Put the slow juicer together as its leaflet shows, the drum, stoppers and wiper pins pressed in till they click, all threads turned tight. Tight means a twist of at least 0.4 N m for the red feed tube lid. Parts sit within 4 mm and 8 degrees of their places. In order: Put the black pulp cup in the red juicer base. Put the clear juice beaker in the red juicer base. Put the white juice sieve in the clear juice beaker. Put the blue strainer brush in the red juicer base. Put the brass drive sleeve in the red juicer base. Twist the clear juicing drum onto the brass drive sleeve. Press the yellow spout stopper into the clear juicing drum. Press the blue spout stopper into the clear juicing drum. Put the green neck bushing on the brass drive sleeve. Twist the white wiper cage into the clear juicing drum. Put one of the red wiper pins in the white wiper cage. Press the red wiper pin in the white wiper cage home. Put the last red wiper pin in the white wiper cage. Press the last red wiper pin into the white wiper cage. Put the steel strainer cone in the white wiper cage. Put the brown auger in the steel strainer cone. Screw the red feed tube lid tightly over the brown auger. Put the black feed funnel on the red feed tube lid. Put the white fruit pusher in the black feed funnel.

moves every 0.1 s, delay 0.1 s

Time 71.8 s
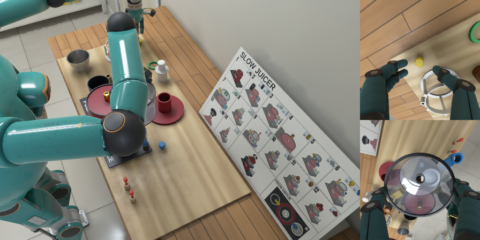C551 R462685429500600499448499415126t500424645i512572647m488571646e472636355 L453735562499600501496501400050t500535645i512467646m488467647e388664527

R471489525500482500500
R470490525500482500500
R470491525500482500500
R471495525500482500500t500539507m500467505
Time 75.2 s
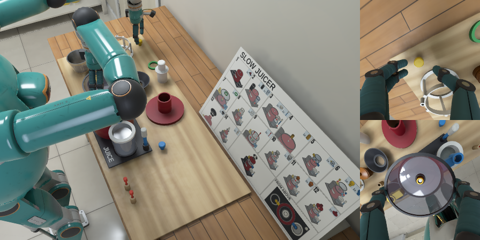C551 R438696447502600501494501400126t500425645i512572646m488572646e471642380 L453735562499600501496501400050t500535645i512467646m488467647e388664527

hold
hold
hold
hold
hold
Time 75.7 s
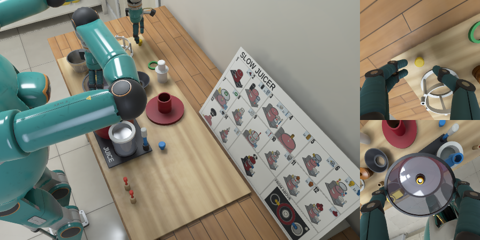C551 R438696447502600501494501400126t500425645i512572646m488572646e471642380 L453734562500600501496501400050t500535645i512467646m488467647e388664527

R500499500t500519505i500485504m500484504 L500506500t500495500i500504500m500505500
R500500500t500499500i500500501m500500501 L501511500501500500500
Rt500499500i500501500m500501500 L502515499t500495500i500504500m500505500
Rt500498499i500502500m500502500 L501515500t500495500i500504500m500505500
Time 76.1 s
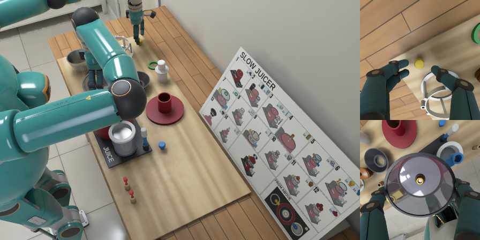C551 R438696447502600501494501400126t500422644i512574646m488574645e470642380 L453738562500600502496502400042t500531645i512470646m488471647e390666525

Rt500498499i500503499m500503500 L500511501500500499500t500495500i500504500m500505500
R500498500t500494496i500507496m500508496 L500507500t500495500i500504500m500505500
R500488500m500507497 Lt500495500i500504500m500505500
R502478499t500498499i500504498m500504498 Lt500495500i500504500m500505500
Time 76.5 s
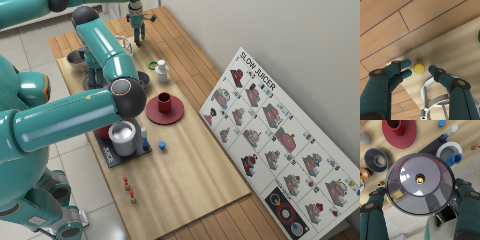C551 R438693447502600500494501400126t500418641i512579643m488580643e470640380 L453742562501600502496502400032t500525645i512475646m488477647e390668525

R512473492500502500500 Lt500495500i500504500m500505500
R524477485500504500500m500499500 Lt500495500i500504500m500505500
R534490480499505501500i500499500 Lt500495500i500504500m500505500
R540506477499506501500 Lt500495500i500504500m500505500
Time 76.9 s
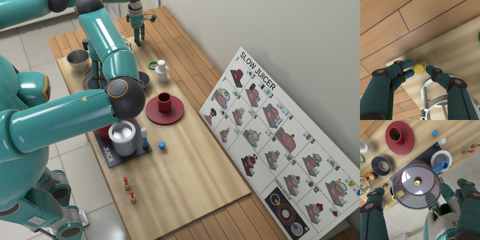C551 R448684442502600500489500401126t500418642i512581643m488581643e471636372 L453741562501600502496502400021t500519645i512479646m488482647e390668525

R541514476499507501500 Lt500495500i500504500m500505500
R541516476499507501500e503507469 Lt500501500i500504501m500500499
R540516476499506501500 Lt500501500i500504501
R539517476499506501500 Li500504500m500500499
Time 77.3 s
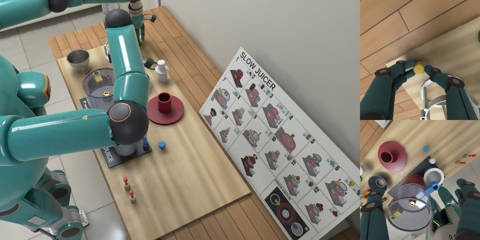C551 R466691431500600499479499402126t500418642i512580643m488581643e473640358 L454741562501600502496502400018t500519646i512483647m488483646e390668525

R538521478499506500500 L500501500t500498499i500501499m500501500
R535527480499506500500 L500499500t500487495i500508497m500509498
R528535484500505500500 L500488500t500480491i500513494m500514495
R520541488500504500500 L500474499t500480491i500514494m500515494
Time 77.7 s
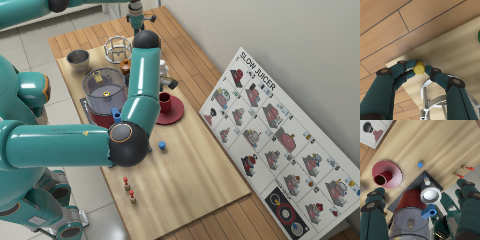C551 R482705422499600498470498405126t500418642i512580643m488581643e473646349 L454738562501600502496502400014t500515645i512484646m488484646e389666525

R511545493 L498463492500502500500t500479490i500517493m500517493
R504548498 L495459483500503500500
R501548500 L491461472500505500500t500479490i500517493m500518493
R500545501 L487468462500506500500t500476488i500520492m500520492
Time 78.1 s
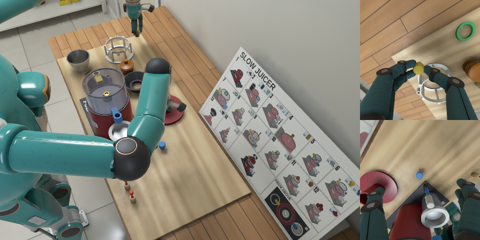C551 R484724421498600498469497405126t500418642i512580643m488581643e473657349 L452723555501600503491503400013t500515645i512485646m488485646e380656533

R499535501 L486476456499507501500t500473486i500522490m500522490
R500525500 L486481453499508501500t500472484i500523489m500523489
R500513500 L486483452499508500500
L485483452499508500500
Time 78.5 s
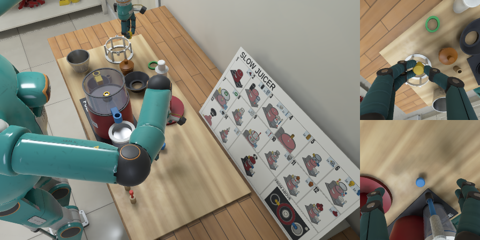C551 R484735421499600498469497405126t500418642i512580643m488581643e473663350 L446713534501600503480503402012t500515644i512485646m488485646e371650538

L485483452499508501500
L485483451499508501500
L486483452499507500500
L486483453499508500500
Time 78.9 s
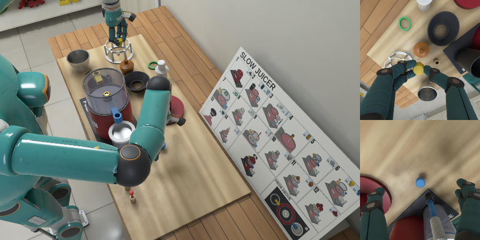C551 R484735421499600498469498405126t500418642i512580643m488581643e473663350 L439705513502600503469503405012t500515644i512485646m488485646e369645538

L486482452499508501500
L486482452499508501500
L485483452499508500500e512488492
L485484452499508500500t500475488i500521491m500522490
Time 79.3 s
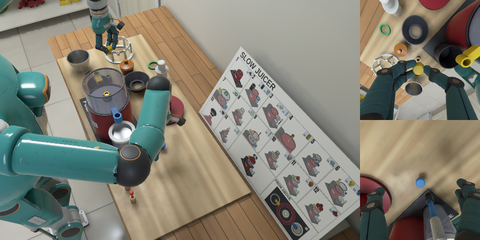C551 R484735421499600498469498405126t500418642i512580643m488581643e473663350 L433698492502600502457503410012t500515644i512485646m488485646e373641536

L486486453500508500500t500480491i500517493m500518492
L487491456500507501500t500481491m500517492
L490499468500505501500t500481491i500516493
L494508480499503500500m500517493
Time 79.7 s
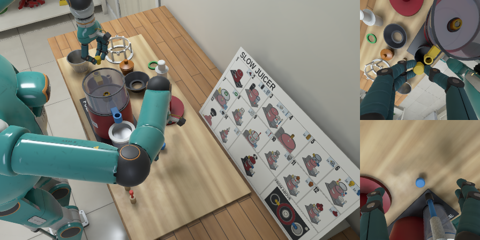C551 R484735421499600498469498405126t500418642i512580643m488581643e473663350 L428694473502600503448503415013t500515645i512485646m488485646e382639531

R500500500 L497508491
hold
hold
hold
hold
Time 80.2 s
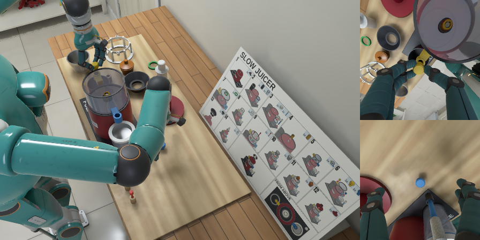C551 R484735421499600498469498405126t500418642i512580643m488581643e473663349 L427696471502600502447503415013t500515645i512485646m488485646e383640530

L498505500
L496509499501500499500
L497509500
L499507500
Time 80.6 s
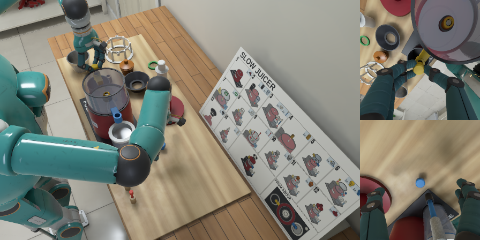C551 R484735421499600498469498405126t500418642i512580643m488581643e473663349 L426699471503600503447504415013t500515645i512485646m488485646e383641530

L500506500
L500507500
L500509500
L499510500
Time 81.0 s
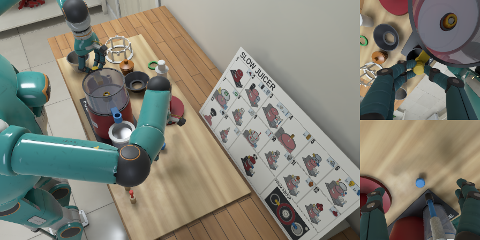C551 R484735421499600498469498405126t500418642i512580643m488581643e473663349 L426702471503600503447504415013t500515645i512485646m488485646e383643531

L500510500
L500510500
L500513500t500478490i500518493m500520491
L500515500t500475486i500520491
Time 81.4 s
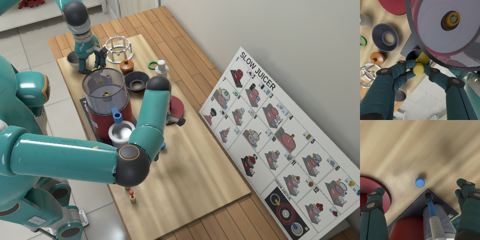C551 R484735421499600498469498405126t500418642i512580643m488581643e473663350 L426704471504600503447505415012t500515644i512485645m488485645e383644531

L499515500t500472484i500522490m500522490
hold
Lt500473486
hold
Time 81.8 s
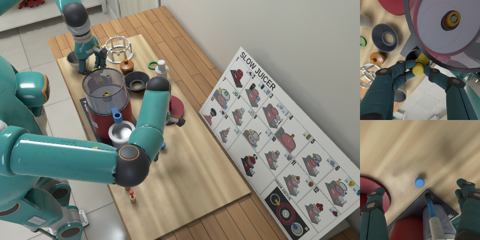C551 R484736421499600498469497405126t500418642i512580643m488581643e473663350 L426704471504600503447505415012t500514643i512484645m488484645e383644531

hold
L500507501
L500501501
L500499501
L500498500
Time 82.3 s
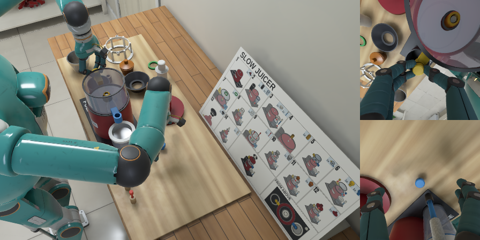C551 R484735421499600498469498405126t500418642i512580643m488581643e473663349 L426704471503600503447504415012t500514644i512484645m488485645e383644531

hold
Lt500475487i500521492m500520492
Lt500473484i500523490m500523490
hold
hold
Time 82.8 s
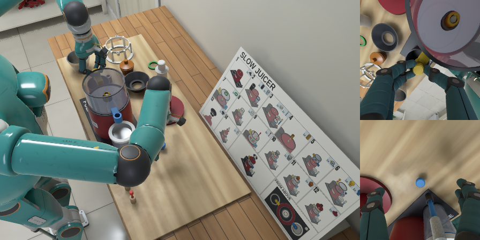C551 R484735421499600498469498405126t500418642i512580643m488581643e473663349 L426703471503600503447504415012t500514644i512484646m488485646e383644531

Rt500509504i500493504m500492504 L500500500t500485494i500512496m500512496
Rt500513504i500490504m500489504 L500501500t500500501i500500501m500500501
Ri500490504m500489504 Lt500502500i500499500m500499500
Ri500491502m500490502 Lt500502500i500497500m500497500
Ri500487500m500487500 Lt500503499i500496499m500497499
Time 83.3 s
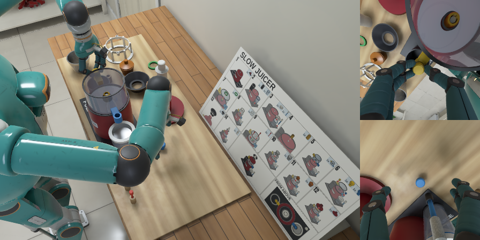C551 R484735421499600498469498405120t500431646i512569647m488568647e473663349 L426703471503600503447504415018t500517645i512482646m488482646e383644531

Rt500501500i500488500m500488500 L500499500t500508500i500492500m500492500
Rt500506499i500489499m500489499 L500488500t500519500i500482500m500481500
Rt500509500i500489500m500489500 L501475502t500518501m500483501e497483500
Rt500510499i500488500m500488500 L508469511500502500500i500489500m500489500
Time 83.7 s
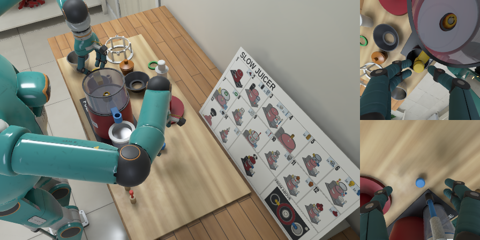C551 R484735421499600498469498405102t500436646i512555647m488555646e473663349 L426698471503600503447504415046t500532645i512469646m488468647e382640531

Rt500509500i500488500m500488500 L516471521500503500500
Rt500508500i500488500m500488500 L524489529500504501500
Rt500508500i500488500m500488500 L529509535500505501500
Rt500509500i500489500m500489500 L530521537500505501500
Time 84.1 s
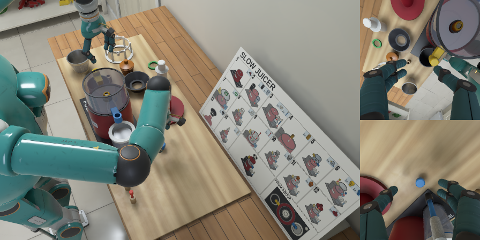C551 R484735421499600498469498405077t500447646i512541647m488541647e473663349 L436693483502600502442503419055t500537645i512465646m488464646e380639532

Rt500510500i500495500m500495500 L529524536500505501500
Rt500510500i500495500m500496500 L529525536500505500500
Rt500510500 L530525536500505500500
Rt500510500 L529525536500505500500
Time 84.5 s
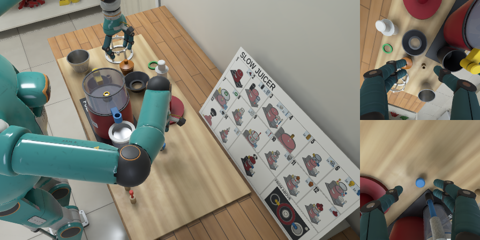C551 R484735421499600498469498405059t500458646i512534647m488534647e473663349 L448703500501600501436501423055t500537645i512464646m488464646e382646532

Rt500506499i500493499m500493499 L529525535500505500500
Rt500502500i500499500m500499500 L529524536501505500500
Rt500506499i500497499m500496499 L529525535500505500500
Rt500502500i500503500m500503500 L528528533500504500500
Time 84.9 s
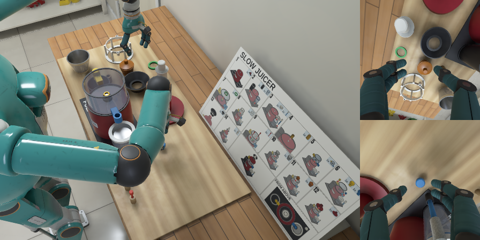C551 R484735421499600498469498405049t500464645i512531646m488531646e473663349 L461714516500600500430500429055t500537645i512464646m488464646e388653528

Rt500501500 L525532530501504500500
L521537524501504500500
L515540517
L508535509500501499500
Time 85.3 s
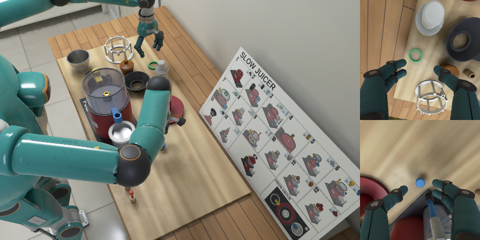C551 R484735421499600498469498405050t500466645i512533646m488533646e473663349 L470730527499600500427499432055t500537645i512464646m488464646e397662519

L504526503
L501514501
L500505500
hold
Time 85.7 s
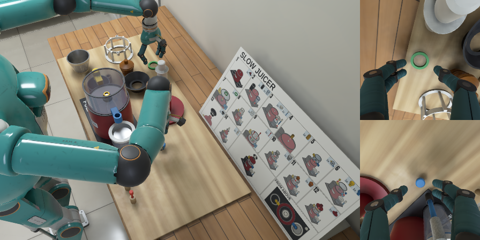C551 R484735421499600498469498405050t500466645i512533646m488533646e473663349 L470737528500600500426500432055t500537645i512464646m488464646e398666517

hold
hold
R500505500t500504500i500496500m500496500
R501511500t500505500
R501515500t500505500i500496500m500496500
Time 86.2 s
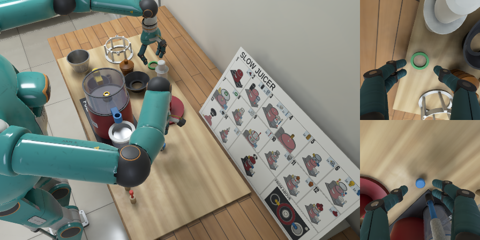C551 R484738421499600498469497405046t500468645i512531646m488531646e473664350 L470737528500600500426500432055t500537645i512464646m488464646e398666517

R500515500t500505500i500496500m500496500
R500511500t500505500i500496500m500496500
R500506500t500505500i500496500m500496500
R500503500t500505500i500496500m500496500
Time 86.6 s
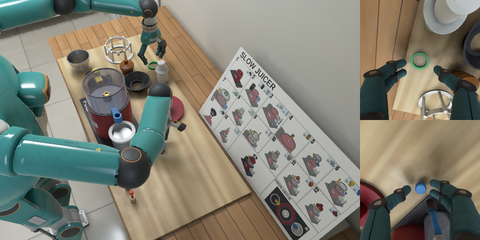C551 R484743421499600498469498405034t500475645i512526646m488526646e473667350 L470737528500600500426500432055t500537645i512464646m488464646e398666517

Rt500505500i500496500m500496500
Rt500505500i500496500m500496500
Rt500505500i500496500m500496500
Rt500505500i500496500m500496500
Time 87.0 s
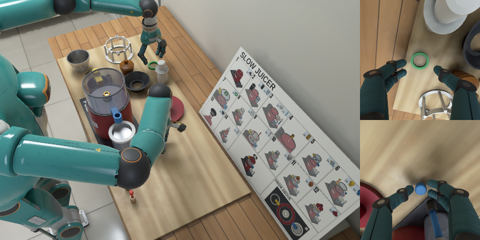C551 R484743421499600498469498405025t500480645i512522646m488522646e473667350 L470737528500600500426500432055t500537645i512464646m488464646e398666517

Rt500505500i500496500m500496500
Rt500505500i500496500m500496500
Rt500505500i500496500m500496500
Rt500499500i500496500m500501500
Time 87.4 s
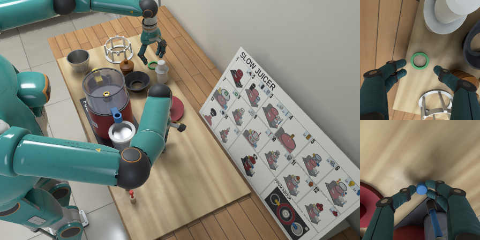C551 R484743421499600498469498405017t500484646i512518646m488519646e473667350 L470737528500600500426500432055t500537645i512464646m488464646e398666517

Rt500501499i500501500m500499500
Rt500513494i500493497m500491497
R500498500t500524489i500485494m500483494
R500489500i500484493m500483493
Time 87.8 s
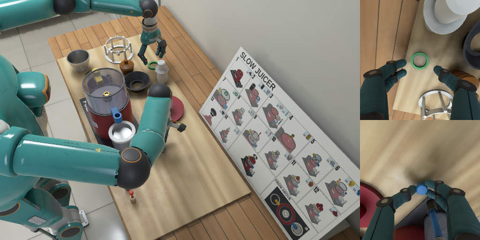C551 R484742421499600498469497405014t500487645i512517646m488519646e473667350 L470737528500600500426500432055t500537645i512464646m488464646e398666517

R500479500i500483494m500482493
R500467500t500520490m500481493
R499459500t500521489i500482493
R498455500m500480492e501474498
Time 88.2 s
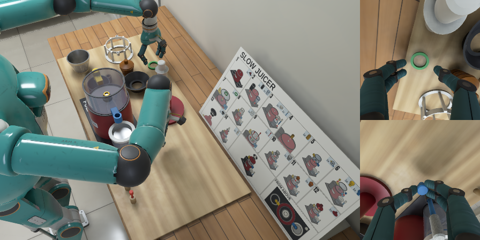C551 R484729421499600498469498405013t500487645i512517646m488519646e473660349 L471737528500600500426500432055t500537645i512464646m488464646e398666517

R495455500500501500500t500522489
R487457501500503500500t500522488i500481492m500479492
R479461502499505501500t500523487
R472464503499506500500t500525486i500480491m500478490
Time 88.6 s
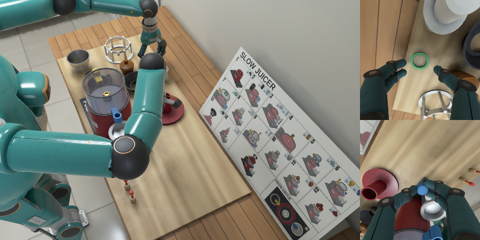C551 R479710421499600498465498406013t500487645i512517646m488518646e473650348 L470737528500600500426500432055t500537645i512464646m488464646e398666517

R467469503500507500500t500527484i500477490m500476489
R463473503500508501500
R461476503500509501500
R461481504500509500500
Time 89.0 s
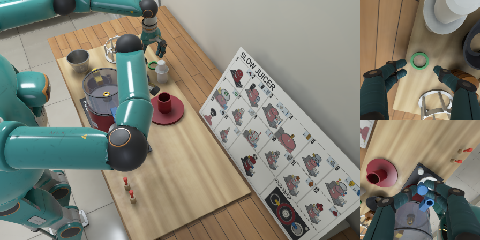C551 R463697422499600498454498411013t500488644i512516646m488518646e473643349 L470737528500600500426500432055t500537645i512464646m488464646e398666517

R463488504500508500500
R475501503500506501500
R487510501
R495509500499501501500
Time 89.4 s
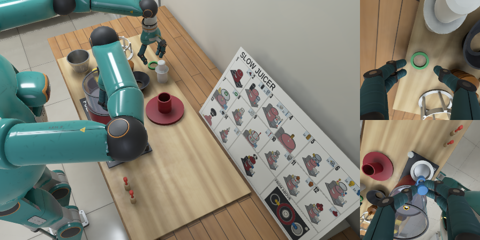C551 R451696423498600498446498416013t500488644i512516646m488518646e473642352 L470737528500600500427500432055t500537645i512464646m488464646e398666517

R499503500
hold
hold
hold
R501505502498500502500
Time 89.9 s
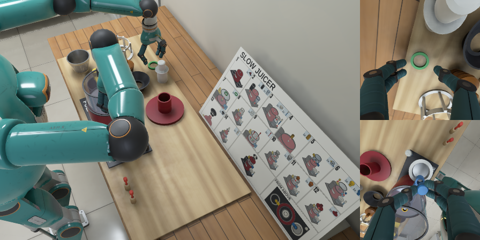C551 R451697423498600498446497416013t500488644i512516646m488518646e473643353 L470737528500600500426500432055t500537645i512464646m488464646e398666517

R501509504497500504500
R501509503498500503500
R501507501499500501500
R500506500
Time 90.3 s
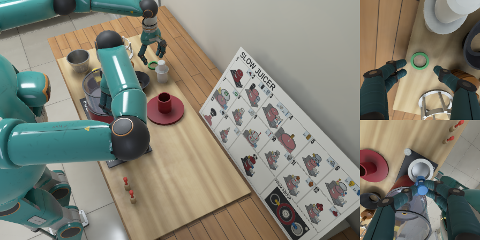C551 R451701424494600494446492416013t500488644i512516646m488518646e474645355 L470737528500600500426500432055t500537645i512464646m488464646e398666517

R500506500
R500508500
R500510500
R500511500
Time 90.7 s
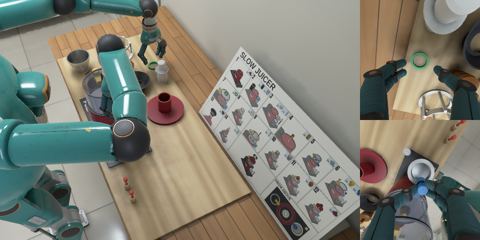C551 R451704424494600494446492416012t500488644i512517646m488518646e474647355 L470737528500600500426500432055t500537645i512464646m488464646e398666517

R500511500t500526486m500475489e500502500
R500514500
R500515500t500527484i500478490m500477490
R500515500
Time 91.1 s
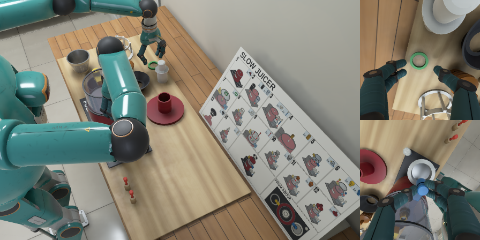C551 R451705424495600495446492416012t500489644i512517645m488519645e473646355 L470737528500600500426500432055t500537645i512464646m488464646e398666516

hold
hold
R499514499
hold
hold
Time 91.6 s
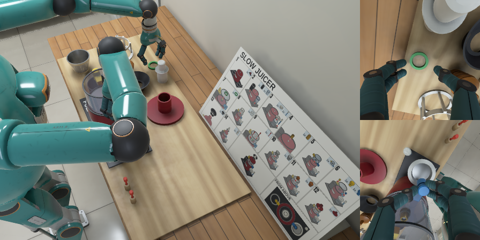C551 R451705424494600494446492416012t500490643i512518645m488520645e474647355 L470737528500600500426500432055t500537645i512464646m488464646e398666517

R499507499
R499500499
R499499499
R499498499
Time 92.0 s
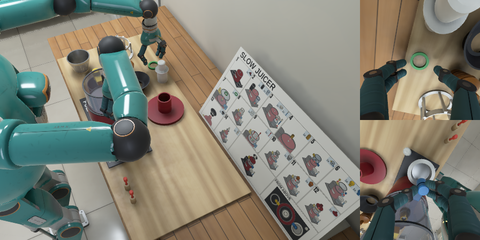C551 R451705424494600494446491416012t500489643i512518645m488520645e474646355 L471737528500600500427500432055t500537645i512464646m488464646e398666517

hold
hold
hold
hold
hold
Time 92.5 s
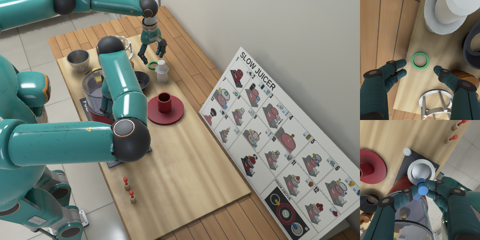C551 R451705424494600494446492416013t500489644i512517645m488519646e474646355 L471737528500600500426500432055t500537645i512464646m488464646e398665517

Rt500514493i500488496m500488496 L500506499t500495500i500505500m500505500
R499500500t500501500i500499500m500499500 L501511498
R499501500t500499500i500501500m500501500 L501515498500500499500t500495500
Rt500498500i500503500m500503500 L500514499t500495500i500505500m500505500
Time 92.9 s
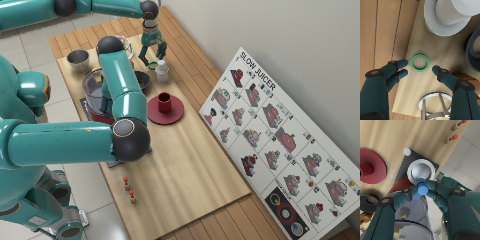C551 R451704424494600494446492416016t500486645i512518646m488520646e474646355 L471740527501600500427501432047t500533646i512468646m488468646e399667516

Rt500497500i500504500m500504500 L500511500t500495500i500505500m500505500
R500499500t500490500i500508500m500507500 L500507500t500495500m500505500
R500488500t500487500i500509500 Lt500495500i500504500m500505500
R501476498500501500500t500490501i500505501m500503501 Lt500495500i500504500m500505500
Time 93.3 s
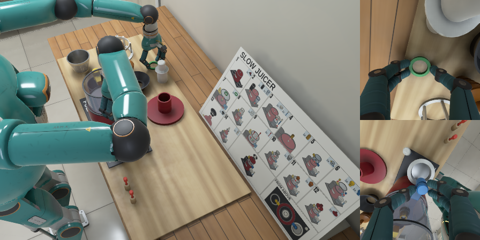C551 R451702424494600494446492416030t500478645i512525646m488526646e474645355 L471744527501600500426501432037t500527646i512473646m488473646e399669515

R503473486500502500500i500501501m500500501 Lt500501500i500504500m500501500
R506478473500504500500 Lt500501500i500504500m500499500
R508495463500505499500 Li500504500
R510513458500506499500 Lt500493498i500503499m500504499
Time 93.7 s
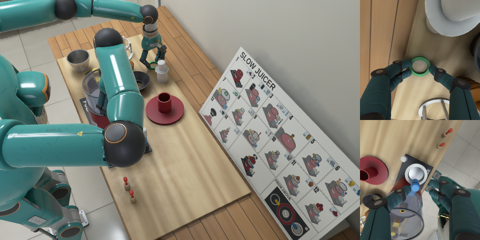C551 R454695412495600495441493420036t500473645i512526647m488526647e472640343 L471743527501600500427501432034t500527646i512477647m488474647e399669515

R510522457500506500500 Lt500486496i500507498m500510498
R510525457500506500500 Lt500481494i500511496m500514496
R510525458500506499500 Lm500511497
R510525458500506499500
